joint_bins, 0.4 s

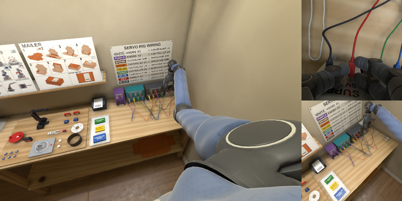R joints 39 23 32 53 -36 -99 -80, 842 -742 108, -1 1 -100, 22 98 0, 6, tips 0 -15 176, 15 14 178, -15 13 178. Torso joints 925. Base. Head -34 45. Camera 124 -53 943, 59 -39 -71, -55 -83 0

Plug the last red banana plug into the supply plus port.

127 127 129 130 128 127 128 21 128 120 131 128 136 130 128 135 130 128 128 128 128 128 128
